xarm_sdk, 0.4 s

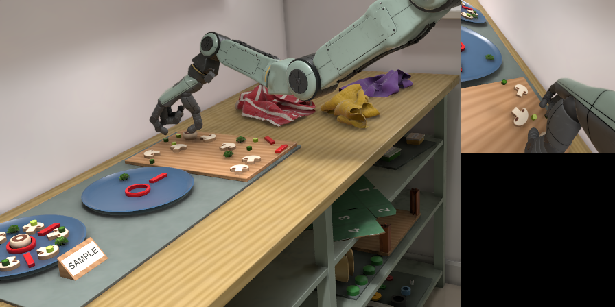R 837 -118 55, 2 1 -100, 89 45 3, 33, tips 22 20 133, 21 93 135, 8 52 89, -13 49 80. Base. Camera -275 1278 627, 53 -78 -34, -84 -53 -10
arm.set_servo_cartesian([837.5, -118.5, 55.4, 178.4, -0.1, 116.7])
arm.set_gripper_position(245)
arm.move_thumb(21.6, 20.2, 133.1)
arm.move_index(20.8, 92.7, 134.6)
arm.move_middle(8.2, 52.4, 89.3)
arm.move_ring(-13.5, 48.6, 79.9)
base.move(0.0, 0.0, 0.0)

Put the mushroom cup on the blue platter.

arm.set_servo_cartesian([838.9, -170.0, 46.9, 178.4, 0.1, 111.3])
arm.set_gripper_position(249)
arm.move_thumb(21.4, 20.2, 133.1)
arm.move_index(20.6, 92.5, 134.5)
arm.move_middle(8.2, 52.4, 89.2)
arm.move_ring(-13.4, 48.7, 79.5)
